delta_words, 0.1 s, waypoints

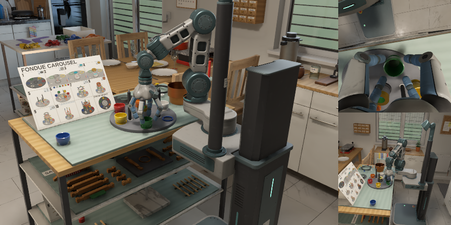R -99 593 1368, 0 100 0, -97 0 24, 71, tips 0 -45 157, 45 0 157, 0 45 158, -45 0 158. Base. Camera 673, 0 39 92, 100 -1 0

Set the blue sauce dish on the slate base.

R left 56 up 18 near 24 tipaway 0 open 7t500497500i504500500m500504500r496500500 B500500499
